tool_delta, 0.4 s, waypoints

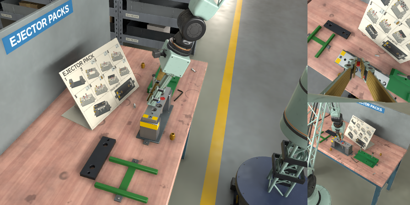R 35 680 869, -34 94 -3, -10 0 99, 13. Camera 821, 4 63 78, 100 -6 0

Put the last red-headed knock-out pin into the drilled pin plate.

R500500499500500500516
